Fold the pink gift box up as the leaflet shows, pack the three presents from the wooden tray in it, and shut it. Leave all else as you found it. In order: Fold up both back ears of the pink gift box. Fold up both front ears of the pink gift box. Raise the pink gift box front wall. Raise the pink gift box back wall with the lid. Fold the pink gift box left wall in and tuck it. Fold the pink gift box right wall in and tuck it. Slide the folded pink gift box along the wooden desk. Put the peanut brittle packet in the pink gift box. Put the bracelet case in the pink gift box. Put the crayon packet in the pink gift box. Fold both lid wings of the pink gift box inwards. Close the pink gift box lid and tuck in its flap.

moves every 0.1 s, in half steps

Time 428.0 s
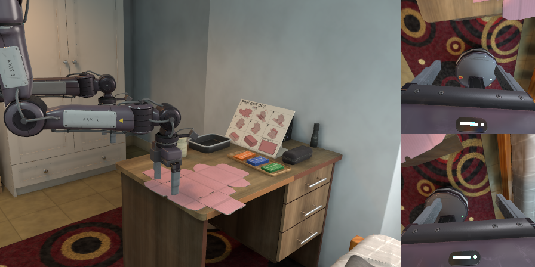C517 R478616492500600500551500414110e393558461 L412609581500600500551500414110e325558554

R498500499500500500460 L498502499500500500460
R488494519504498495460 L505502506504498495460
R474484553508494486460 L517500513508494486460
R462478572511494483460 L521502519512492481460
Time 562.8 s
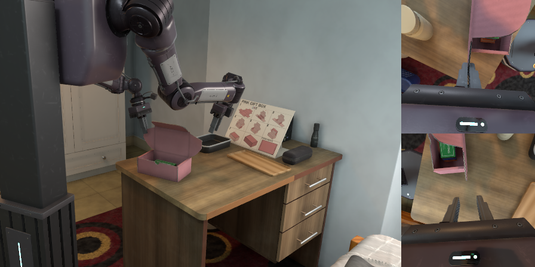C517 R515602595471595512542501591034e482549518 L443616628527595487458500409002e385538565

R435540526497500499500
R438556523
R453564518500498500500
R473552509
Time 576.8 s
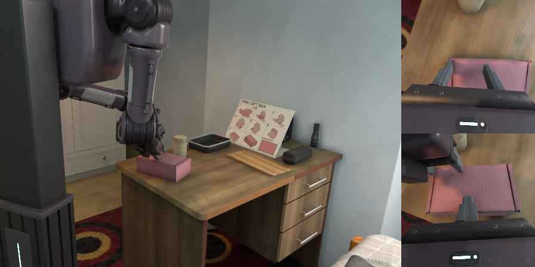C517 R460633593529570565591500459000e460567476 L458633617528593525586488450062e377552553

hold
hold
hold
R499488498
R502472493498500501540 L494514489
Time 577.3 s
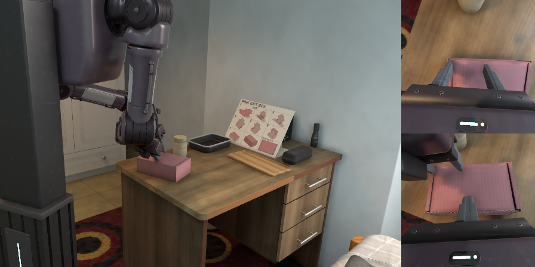C517 R460632593529571565591500459000e459567476 L458633617527593525586488451062e377552552

R517458475500500500540 L494496489
R531452454500500500540e530502446 L490474489
R533446442500500500540e535500440 L471448489
R533444442500500500540 L445436487
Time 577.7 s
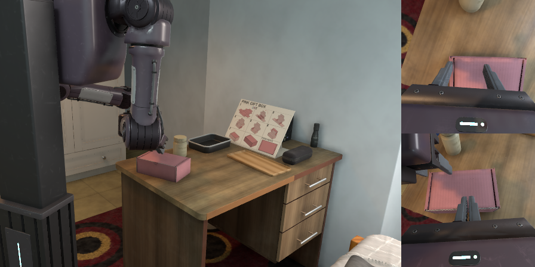C517 R466621585529571564591500459010e465567465 L455627615527593524586487451062e372555551

R533446442500500500540 L428434488
R534448444500502500535 L427436489
R536448444 L428436488
R535450448502500499500 L433438489e480512477
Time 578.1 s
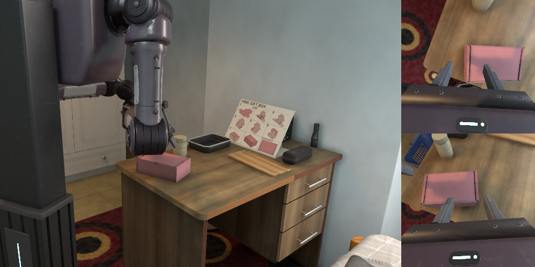C517 R473609572529571564591500459059e471565451 L440612613528593524586487451062e360559544

R528462457 L444452491
R520476470 L461468492
R510488486 L481486494
L494498500
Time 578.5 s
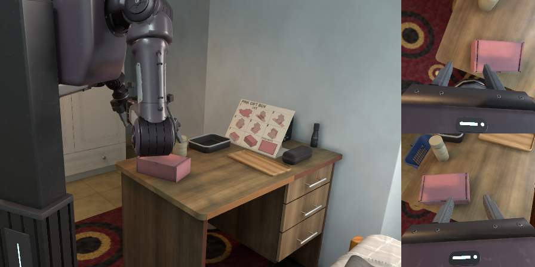C517 R478602566528571565591500459059e474563444 L431604611528593524586487451062e359561541

R500502500
hold
hold
hold
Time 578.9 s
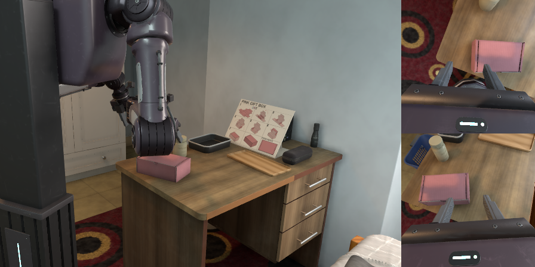C517 R478602566529571565591500459059e474563444 L431604612527593524586487451062e359561541

R499502496
R496500495 L502504499
hold
R499502498
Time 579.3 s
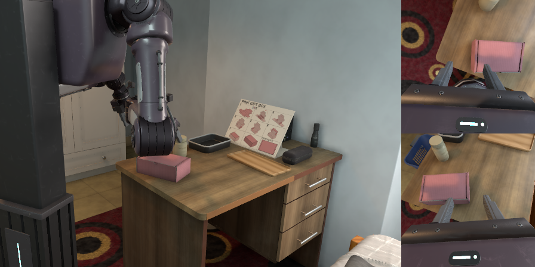C517 R477602565529571565591500459059e474563444 L431604612527593524586487451062e359561542

hold
hold
hold
hold
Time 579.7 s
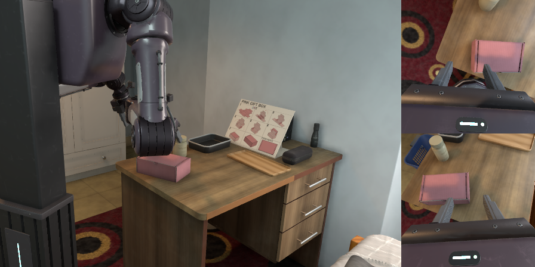C517 R477602565529571565591500459059e474563444 L431604612527593524586487451062e359561542

hold
hold
hold
hold
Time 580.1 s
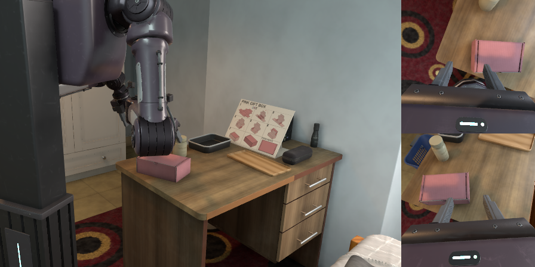C517 R477602565529571565591500459059e474563444 L431604612527593524586487451062e359561542

done
